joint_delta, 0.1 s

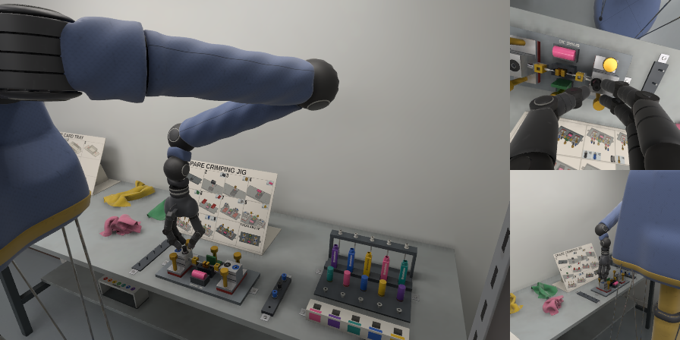R joints 81 39 -119 130 -67 -27 78, 457 -172 911, 0 0 -100, -15 99 0, 16, tips 0 -20 177, 15 19 178, -15 19 178. Torso joints 916. Base. Camera -277 -783 1543, 83 40 -38, 42 -91 -3

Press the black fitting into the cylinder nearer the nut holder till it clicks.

R491501499493507493491499t500500500i500501500m500499499 B500500500
